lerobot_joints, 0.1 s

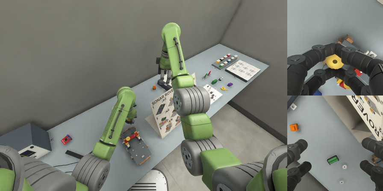R joints -8 36 67 13 66 -155 -106, 622 -120 1118, 0 0 -100, -100 -1 0, 74, tips 18 -45 146, 18 45 147, -18 45 147, -18 -45 147. L joints -19 -34 86 57 49 -138 139, 430 92 933, 3 5 -100, -36 -93 -5, 0, tips 19 3 146, 18 -3 146, -18 -3 145, -18 4 145. Torso joints 750. Base. Head 0 52. Camera 109 0 1590, 62 0 -79, 0 -100 0
{"right_j1.pos": -8.3, "right_j2.pos": 36.0, "right_j3.pos": 66.7, "right_j4.pos": 12.8, "right_j5.pos": 66.2, "right_j6.pos": -155.4, "right_j7.pos": -105.9, "right_grip.pos": 59, "right_thumb_x.pos": 18.5, "right_thumb_y.pos": -45.2, "right_thumb_z.pos": 146.4, "right_index_x.pos": 18.4, "right_index_y.pos": 44.9, "right_index_z.pos": 147.0, "right_middle_x.pos": -18.4, "right_middle_y.pos": 45.2, "right_middle_z.pos": 146.9, "right_ring_x.pos": -18.4, "right_ring_y.pos": -44.6, "right_ring_z.pos": 146.9, "left_j1.pos": -19.0, "left_j2.pos": -34.2, "left_j3.pos": 86.0, "left_j4.pos": 56.9, "left_j5.pos": 49.5, "left_j6.pos": -138.3, "left_j7.pos": 139.3, "left_grip.pos": 0, "left_thumb_x.pos": 18.5, "left_thumb_y.pos": 3.1, "left_thumb_z.pos": 145.7, "left_index_x.pos": 18.4, "left_index_y.pos": -3.5, "left_index_z.pos": 146.2, "left_middle_x.pos": -18.4, "left_middle_y.pos": -2.9, "left_middle_z.pos": 145.0, "left_ring_x.pos": -18.4, "left_ring_y.pos": 3.5, "left_ring_z.pos": 145.1, "t1.pos": 750.1, "forward.pos": 0.0, "left.pos": 0.0, "turn_left.pos": 0.0, "pan.pos": 0.0, "tilt.pos": 51.7}

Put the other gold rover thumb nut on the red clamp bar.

{"right_j1.pos": -8.3, "right_j2.pos": 36.1, "right_j3.pos": 66.8, "right_j4.pos": 12.7, "right_j5.pos": 66.2, "right_j6.pos": -155.4, "right_j7.pos": -105.8, "right_grip.pos": 59, "right_thumb_x.pos": 18.4, "right_thumb_y.pos": -44.8, "right_thumb_z.pos": 146.4, "right_index_x.pos": 18.4, "right_index_y.pos": 45.3, "right_index_z.pos": 147.0, "right_middle_x.pos": -18.4, "right_middle_y.pos": 44.9, "right_middle_z.pos": 146.9, "right_ring_x.pos": -18.4, "right_ring_y.pos": -45.0, "right_ring_z.pos": 146.9, "left_j1.pos": -24.6, "left_j2.pos": -43.3, "left_j3.pos": 87.4, "left_j4.pos": 63.0, "left_j5.pos": 49.6, "left_j6.pos": -138.8, "left_j7.pos": 160.1, "left_grip.pos": 0, "left_thumb_x.pos": 18.2, "left_thumb_y.pos": -6.2, "left_thumb_z.pos": 141.1, "left_index_x.pos": 18.4, "left_index_y.pos": 10.9, "left_index_z.pos": 138.6, "left_middle_x.pos": -18.4, "left_middle_y.pos": 9.8, "left_middle_z.pos": 139.1, "left_ring_x.pos": -18.4, "left_ring_y.pos": -8.0, "left_ring_z.pos": 139.0, "t1.pos": 749.4, "forward.pos": -0.2, "left.pos": -0.2, "turn_left.pos": 0.0, "pan.pos": 0.0, "tilt.pos": 51.7}
